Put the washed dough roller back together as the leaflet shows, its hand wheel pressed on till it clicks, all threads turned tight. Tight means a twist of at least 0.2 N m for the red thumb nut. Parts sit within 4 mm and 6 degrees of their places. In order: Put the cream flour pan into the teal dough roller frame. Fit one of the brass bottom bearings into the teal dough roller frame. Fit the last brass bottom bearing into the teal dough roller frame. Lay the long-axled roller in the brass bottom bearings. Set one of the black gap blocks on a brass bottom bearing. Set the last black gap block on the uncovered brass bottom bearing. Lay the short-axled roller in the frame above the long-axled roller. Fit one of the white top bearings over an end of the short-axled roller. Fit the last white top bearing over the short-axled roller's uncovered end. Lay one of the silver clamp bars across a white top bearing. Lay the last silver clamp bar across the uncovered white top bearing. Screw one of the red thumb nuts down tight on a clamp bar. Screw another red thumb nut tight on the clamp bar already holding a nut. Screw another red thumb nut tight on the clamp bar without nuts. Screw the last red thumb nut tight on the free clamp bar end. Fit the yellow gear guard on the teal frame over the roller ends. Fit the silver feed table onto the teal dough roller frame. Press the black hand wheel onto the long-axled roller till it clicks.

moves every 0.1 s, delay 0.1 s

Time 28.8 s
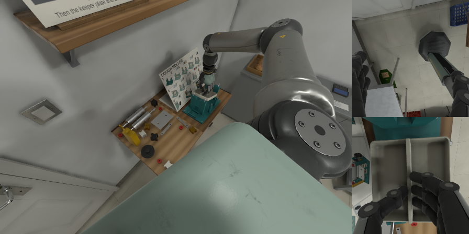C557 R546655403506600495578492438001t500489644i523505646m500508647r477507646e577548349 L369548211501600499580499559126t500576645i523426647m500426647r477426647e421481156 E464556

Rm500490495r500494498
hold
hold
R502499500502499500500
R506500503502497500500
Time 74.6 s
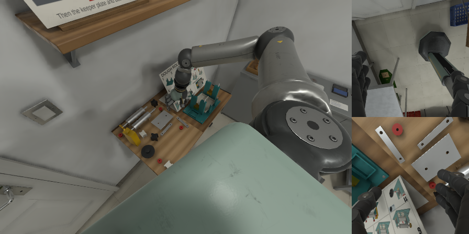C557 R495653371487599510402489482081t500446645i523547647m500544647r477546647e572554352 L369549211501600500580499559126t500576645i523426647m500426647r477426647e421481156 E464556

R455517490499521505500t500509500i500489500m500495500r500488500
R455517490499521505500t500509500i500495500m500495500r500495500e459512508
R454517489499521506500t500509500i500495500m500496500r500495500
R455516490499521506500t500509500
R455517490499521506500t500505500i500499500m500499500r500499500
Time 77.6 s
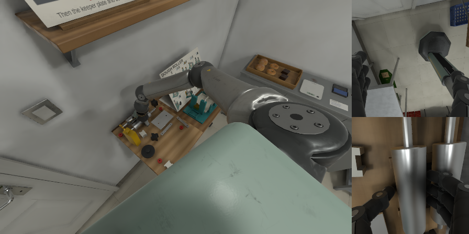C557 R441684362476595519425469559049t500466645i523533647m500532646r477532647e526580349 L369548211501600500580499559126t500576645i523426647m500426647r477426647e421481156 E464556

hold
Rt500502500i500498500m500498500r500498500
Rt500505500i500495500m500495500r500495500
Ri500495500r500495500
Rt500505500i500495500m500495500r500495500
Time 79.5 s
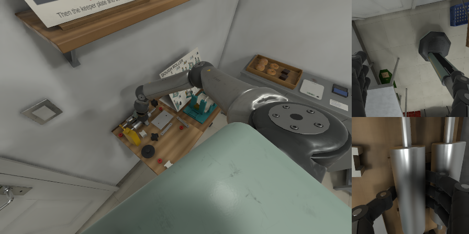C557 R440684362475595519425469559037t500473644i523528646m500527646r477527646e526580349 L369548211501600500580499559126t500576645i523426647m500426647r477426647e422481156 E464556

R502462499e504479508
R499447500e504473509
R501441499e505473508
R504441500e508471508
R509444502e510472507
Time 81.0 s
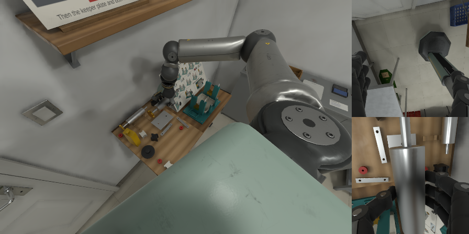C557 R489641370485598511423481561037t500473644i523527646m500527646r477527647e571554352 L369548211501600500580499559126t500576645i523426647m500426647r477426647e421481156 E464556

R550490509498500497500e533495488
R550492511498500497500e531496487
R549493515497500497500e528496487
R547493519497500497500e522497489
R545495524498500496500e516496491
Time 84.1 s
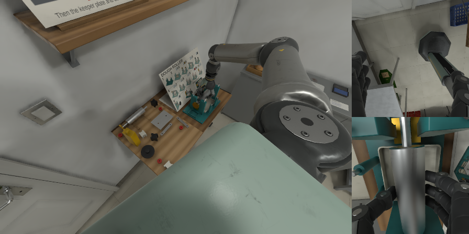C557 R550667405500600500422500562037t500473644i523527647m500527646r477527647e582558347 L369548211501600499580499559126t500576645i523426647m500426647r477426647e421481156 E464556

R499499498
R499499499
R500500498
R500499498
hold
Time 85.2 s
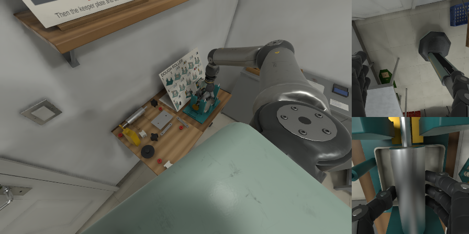C557 R550672405500600501422500563037t500473644i523527647m500527646r477527647e580561347 L369548211501600499580499559126t500576645i523426647m500426647r477426647e421481156 E464556

R499500498
hold
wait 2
R500499498t500519494i500489497m500489497r500489497
Rt500499500i500499500m500499500r500499500
Ri500501500m500501500r500501500
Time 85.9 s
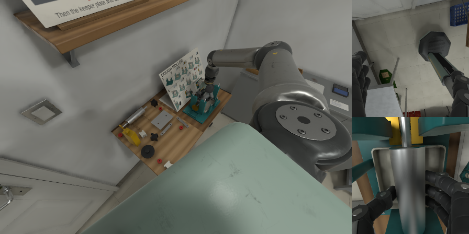C557 R550673405500600501422499562037t500473644i523527647m500527646r477527647e580562348 L369548211501600499580499559126t500576645i523426647m500426647r477426647e421481156 E464556

hold
Rt500500499i500501500m500501500r500501500
Ri500501500m500501500r500501500
Rt500496500i500505500m500505500r500505500
Rt500493501i500507500m500507500r500507500
Ri500505500m500505500r500505500
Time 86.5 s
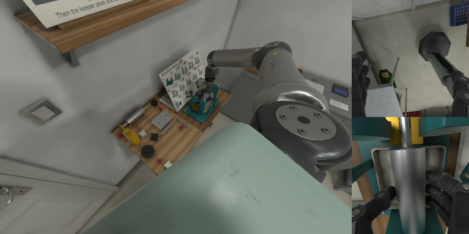C557 R550673405500600501422499562043t500469644i523530647m500530647r477530647e580562348 L369548211501600500580499559126t500576645i523426647m500426647r477426647e421481156 E464556

R500495500t500496501i500502500m500502500r500502500
R500480500
R500463499e510483497
R499451497e512478497
R498447495500499500500
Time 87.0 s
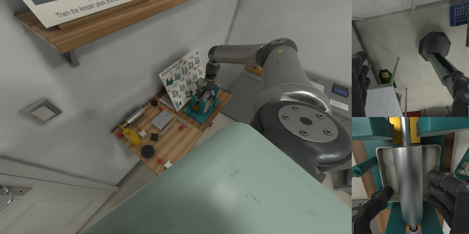C557 R550662405500600501422499562054t500464645i523535647m500535647r477535647e584555346 L369548211501600499580499559126t500576645i523426647m500426647r477426647e421481156 E464556

R492453488500498500500
R485462480500496500500
R478474472502490499500
R473487466503485498500
R469494461503483498500
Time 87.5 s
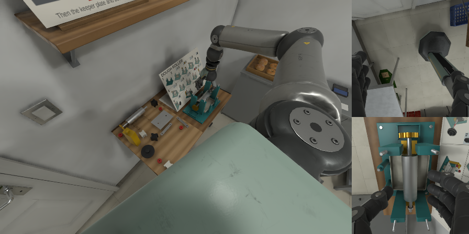C557 R542642396500600504415498553054t500464645i523535647m500535647r477535647e592550342 L369548211501600499580499559126t500576645i523426647m500426647r477426647e421481156 E464556

R466497458503484498500
R466499456502484498500e493497504
R466500456502484498500e488496507
R466499457502484498500e482493510
R465500458502484498500e473487514
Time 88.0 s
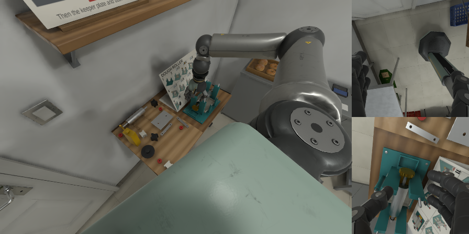C556 R526642376502600509404500527054t500464645i523535647m500535647r477535647e590550344 L369549211501600500580499559126t500576645i523426647m500426647r477426647e420481156 E464556

R463501464502483497500e465486517
R462505471502483497500e457491518
R463509488503483496500
R462512505503482496500
R463517520502483497500
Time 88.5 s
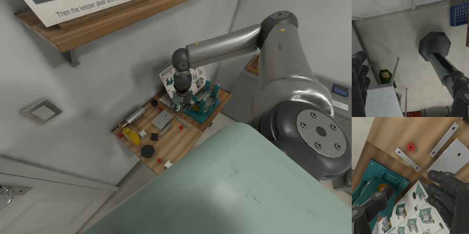C556 R505644360505599516400505495054t500464645i523535647m500535647r477535647e570544353 L369548211501600500580499559126t500576645i523426647m500426647r477426647e421481157 E464556

R465517530502484497500
R466518534503484496500e457505505
R466519534503484496500
R465518535503484496500
R465518535502484496500
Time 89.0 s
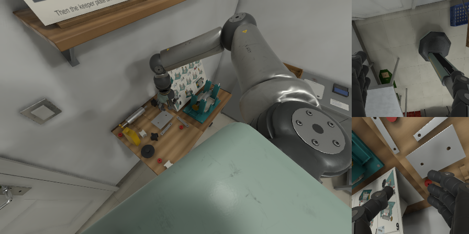C557 R485653375507598521407514465054t500464645i523535647m500535647r477535647e545547356 L369547211501600500580499559126t500576645i523426647m500426647r477426647e422480157 E464556

R466519535503484496500
R467519534503484496500
R470518531503484495500
R473516528503484495500
R475517525502488496500
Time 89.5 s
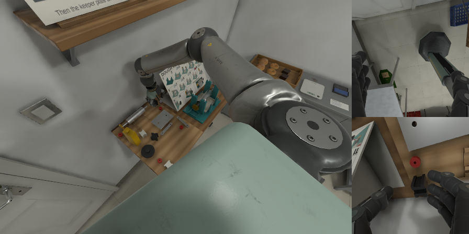C557 R464665395508596527426525437054t500464645i523535647m500535647r477535647e515557351 L369547211501600500580499559126t500576645i523426647m500426647r477426647e422480156 E464556

R480517522501493498500
R488511513501497499500
hold
R502499500
hold
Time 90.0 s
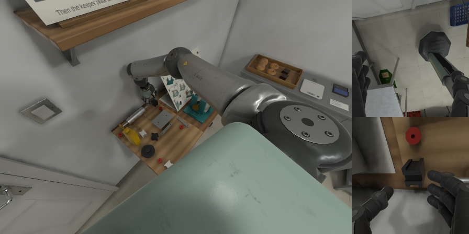C557 R457671403509595529433528431054t500464645i523535647m500535647r477535647e504565345 L369548211501600500581499559126t500576645i523426647m500426647r477426647e423480156 E464556

Rt500502500i500498500m500498500r500498500
Rt500505500i500495500m500495500r500495500
Rt500505500i500495500r500495500
Rt500502500i500499500m500499500r500499500
Rt500510498i500495499m500495499r500495499
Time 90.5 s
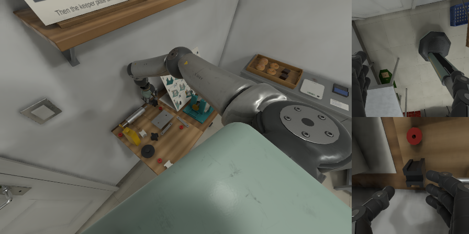C557 R457671403509595530433528431047t500467645i523532647m500532647r477531647e504564345 L369547211501600500580499559126t500576645i523426647m500426647r477426647e422480156 E464556

Rt500502500i500498500m500499500r500498500
R503500499500499501500t500506498i500496499m500497499r500496499
R505506498497496503500t500498500i500500501m500500501r500501500
R506511497495493505500r500501500
R505514497496494504500i500501500
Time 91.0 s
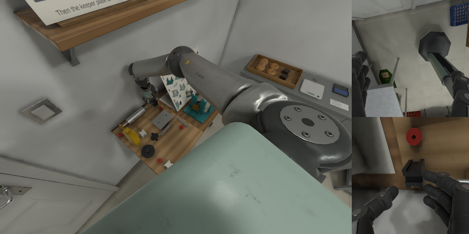C557 R457672403507596528435525429039t500472644i523528646m500529646r477528646e507564346 L369547211501600500580499559126t500576645i523426647m500426647r477426647e422480157 E464556

R504514498
R502512499
R501509499
R501505499
hold
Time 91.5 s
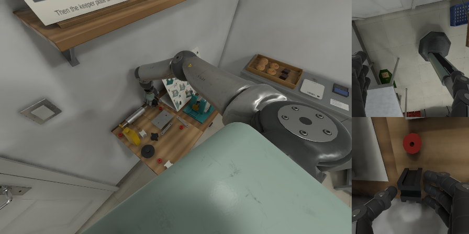C557 R458679402502597525438521425042t500470645i523529646m500529647r477529646e508569346 L369547211501600500580499559126t500576645i523426647m500426647r477426647e422480156 E464556

hold
hold
hold
hold
R503499500
hold
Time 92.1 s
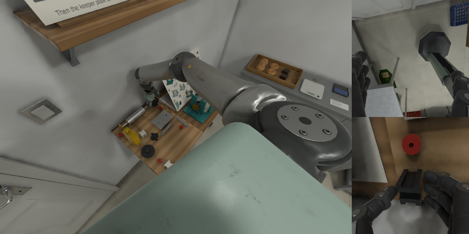C557 R458680402502597525438521425042t500470645i523529646m500529647r477529646e508569346 L369547211501600500580499559126t500576645i523426647m500426647r477426647e422480156 E464556

hold
R502499499
hold
Rt500500501i500499500m500498499r500499500
Rt500504500i500496500m500495499r500496500
Rm500494500r500495500
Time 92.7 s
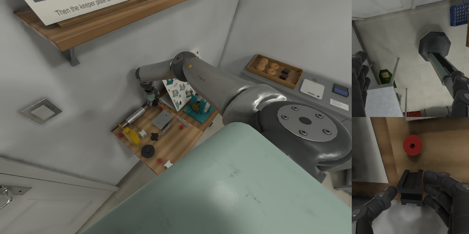C557 R459680402502597525438521425041t500470645i523529646m500528647r477529646e509569346 L369547211501600500580499559126t500576645i523426647m500426647r477426647e422480156 E464556

Rt500505500i500496500r500495500
Rt500505500i500496500m500495500r500495500
Rt500505500i500496500m500495500r500495500
Rt500499500i500496500m500499500r500495500
Rt500499500i500499500r500501500
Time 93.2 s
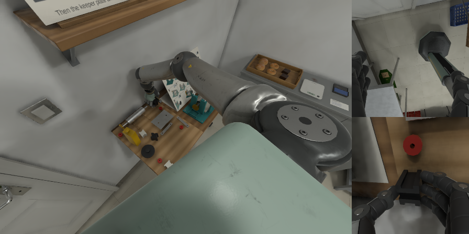C557 R459680402502597525438521425031t500474645i523523646m500523647r477522647e509569346 L369547211501600500580499559126t500576645i523426647m500426647r477426647e422480156 E464556

Rt500507498i500499500m500496499r500498499
Rt500514496i500496499m500493498r500496499
Rt500519494i500493498m500491497r500491498
Rm500491497
Ri500492498m500490497r500490497
Rm500489497
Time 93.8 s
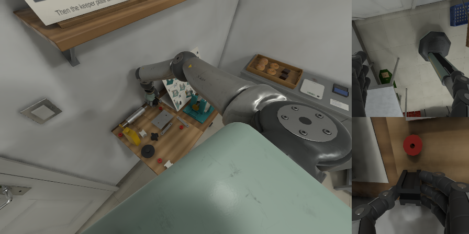C557 R459679402502597525438521425029t500476645i523522646m500523647r477522647e509569346 L369547211501600500580499559126t500576645i523426647m500426647r477426647e422480157 E464556

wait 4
R502499499
R505487496
R510470491
R518462482
R526464473
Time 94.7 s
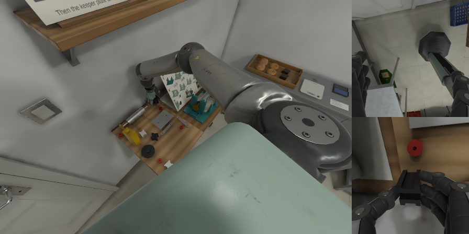C557 R463669398502597525438521425029t500476645i523522646m500523647r477522647e519559351 L369547211501600500580499559126t500576645i523426647m500426647r477426647e422480156 E464556

R531467469
R531468468
R531470468
R531470468
R531471468
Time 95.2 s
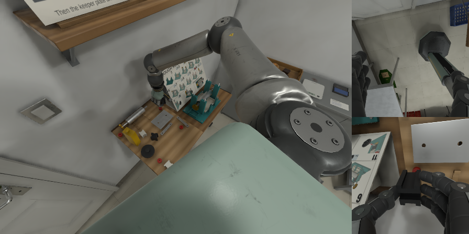C557 R477654383502597526438521425029t500476645i523522646m500523647r477522647e538548356 L369547211501600500580499559126t500576645i523426647m500426647r477426647e422480157 E464556

R531471468
R533470469
R535471473499501500500
R539475484e538486492
R544480498e542482488
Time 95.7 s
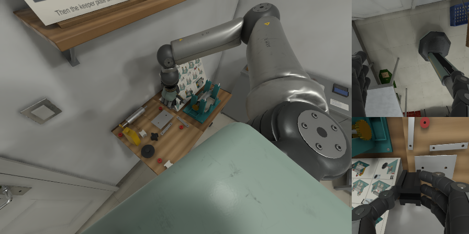C557 R497637368501597526437521425029t500476645i523522646m500523647r477522647e564540354 L369548211501600500580499559126t500576645i523426647m500426647r477426647e421481157 E464556

R545488514e542491486
R543495526e539504486
R539498533
R539499536
R539499535
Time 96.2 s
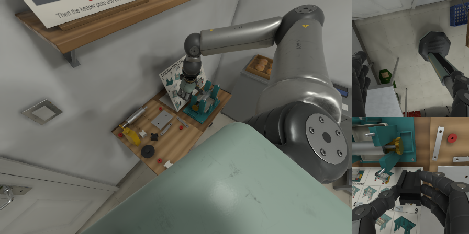C557 R518635380502597525437520425029t500476645i523522646m500523647r477522647e582540347 L369548211501600500580499559126t500576645i523426647m500426647r477426647e421481156 E464556

R539499535
R538499533
R539499534
R539499535
R539499535501501499500
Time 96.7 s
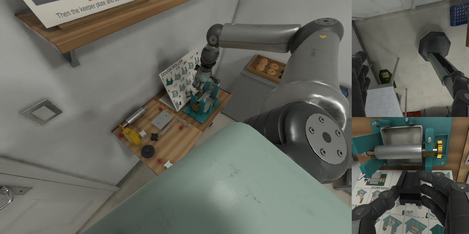C557 R539635400502597524437520425029t500476645i523522646m500523647r477522647e594544340 L369548211501600500580499559126t500576645i523426647m500426647r477426647e421481156 E464556

R539499534
R539499534
R538503533
R534508530
R524517521
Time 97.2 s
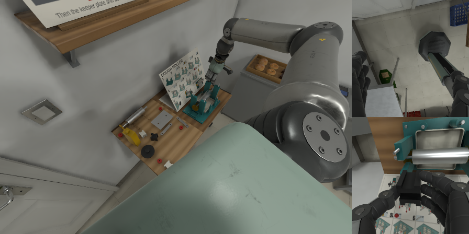C557 R560636419503597524437520425029t500476645i523522646m500523647r477522647e595546339 L369548211501600500580499559126t500576645i523426647m500426647r477426647e420481156 E464556

R512523511
R504517503
R500505499
hold
R500498497
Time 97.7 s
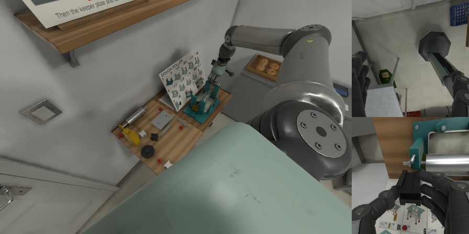C557 R565644424503597525437521425029t500476645i523522646m500523647r477522647e592548342 L369548211501600499580499559126t500576645i523426647m500426647r477426647e421481156 E464556

hold
R500501498499500502500
R500503498497500503500
R500502498497500502500t500515495i500491497
R499501498
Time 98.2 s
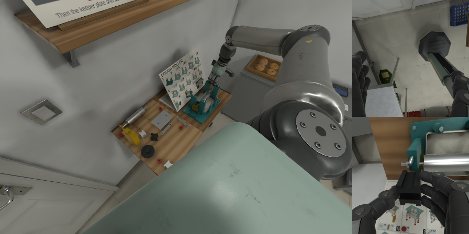C557 R565645424500598522436517425029t500476645i523522646m500523647r477522647e592549342 L369548211501600500580499559126t500576645i523426647m500426647r477426647e420481156 E464556

R500502498
R500503498
R500502498
hold
hold
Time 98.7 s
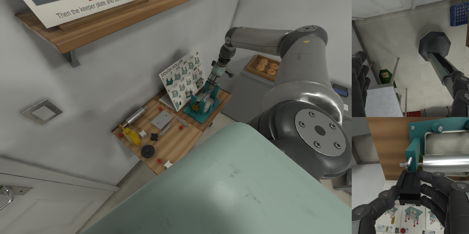C556 R565646424500598522436517425029t500476645i523522646m500522647r477521646e591549343 L369548211501600500580499559126t500576645i523426647m500426647r477426647e421481156 E464556

R501497498
R501494498500500501500
R501495499
R500498499
hold
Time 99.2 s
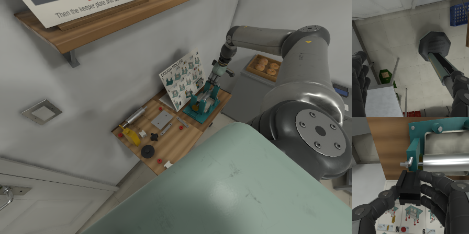C557 R566645423499598522436516425029t500476645i523522646m500522647r477521646e592549342 L369548211501600500580499559126t500576645i523426647m500426647r477426647e420481156 E464556

hold
hold
R500499498
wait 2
R499498498
hold
